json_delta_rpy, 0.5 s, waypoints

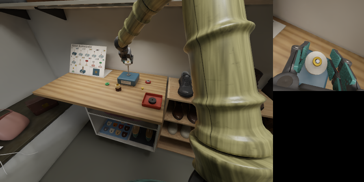R 916 -355 206, 59 -40 -70, -55 -83 1, 54. Head -27 36. Camera 128 -40 503, 72 -36 -59, -45 -89 0

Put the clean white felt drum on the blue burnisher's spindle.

{"arm": {"position": {"x": 0.1, "y": 0.1, "z": -35.0}, "rotation": {"roll": 0.0, "pitch": -0.1, "yaw": -1.2}, "grip": 0.43}}
